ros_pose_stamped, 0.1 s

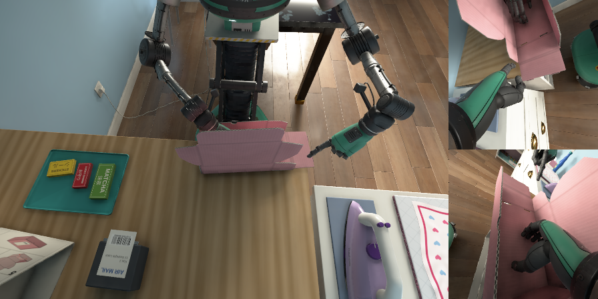R 465 -10 818, 1 1 -100, 32 95 1, 65, tips 15 7 125, 21 86 125, 4 88 126, -13 86 121, -28 88 109. L 460 353 872, -13 21 -97, -45 86 25, 0, tips 32 -83 88, 27 -143 97, 5 -40 64, -10 -38 59, -21 -38 54. Base. Camera 861 28 1551, -47 -6 -88, -10 99 -2
right_pose: {position: {x: 0.4654, y: -0.0097, z: 0.8176}, orientation: {x: 0.162, y: 0.987, z: 0.003, w: 0.005}}
right_gripper: {position: 0.0647}
right_thumb: {thumb_x: 0.0153, thumb_y: 0.0071, thumb_z: 0.1248}
right_index: {index_x: 0.0213, index_y: 0.0859, index_z: 0.1253}
right_middle: {middle_x: 0.0044, middle_y: 0.0877, middle_z: 0.1257}
right_ring: {ring_x: -0.0126, ring_y: 0.0863, ring_z: 0.1214}
right_little: {little_x: -0.0276, little_y: 0.0885, little_z: 0.1090}
left_pose: {position: {x: 0.4602, y: 0.3525, z: 0.8721}, orientation: {x: 0.237, y: -0.963, z: -0.121, w: 0.039}}
left_gripper: {position: 0.0000}
left_thumb: {thumb_x: 0.0317, thumb_y: -0.0828, thumb_z: 0.0876}
left_index: {index_x: 0.0266, index_y: -0.1432, index_z: 0.0967}
left_middle: {middle_x: 0.0055, middle_y: -0.0402, middle_z: 0.0637}
left_ring: {ring_x: -0.0098, ring_y: -0.0375, ring_z: 0.0587}
left_little: {little_x: -0.0212, little_y: -0.0380, little_z: 0.0541}
base: {forward: 0.0000, left: 0.0000, turn_left: 0.000}

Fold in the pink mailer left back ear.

right_pose: {position: {x: 0.4646, y: -0.0126, z: 0.8120}, orientation: {x: 0.164, y: 0.986, z: -0.002, w: 0.001}}
right_gripper: {position: 0.0641}
right_thumb: {thumb_x: 0.0163, thumb_y: 0.0071, thumb_z: 0.1248}
right_index: {index_x: 0.0213, index_y: 0.0856, index_z: 0.1253}
right_middle: {middle_x: 0.0034, middle_y: 0.0867, middle_z: 0.1257}
right_ring: {ring_x: -0.0126, ring_y: 0.0861, ring_z: 0.1214}
right_little: {little_x: -0.0276, little_y: 0.0886, little_z: 0.1090}
left_pose: {position: {x: 0.4976, y: 0.3412, z: 0.8457}, orientation: {x: 0.241, y: -0.962, z: -0.121, w: 0.036}}
left_thumb: {thumb_x: 0.0316, thumb_y: -0.0829, thumb_z: 0.0875}
left_index: {index_x: 0.0262, index_y: -0.1439, index_z: 0.0972}
left_middle: {middle_x: 0.0055, middle_y: -0.0405, middle_z: 0.0638}
left_ring: {ring_x: -0.0096, ring_y: -0.0371, ring_z: 0.0589}
left_little: {little_x: -0.0204, little_y: -0.0377, little_z: 0.0543}
